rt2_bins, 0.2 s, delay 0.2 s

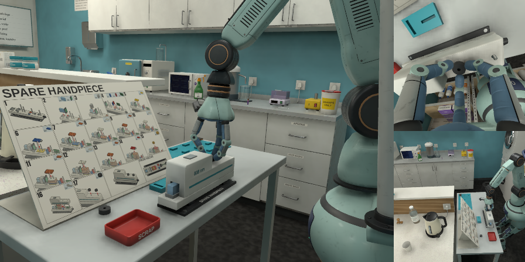R 317 121 94, 1 9 -100, -77 -63 -6, 24, tips 0 -21 146, 17 10 146, -17 10 145. Base. Camera -75 800 327, 53 -82 -22, -83 -55 4

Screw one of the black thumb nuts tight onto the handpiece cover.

0 129 128 129 126 120 207 207 128 128 128 130 129 128 127 129 129 128 128 128
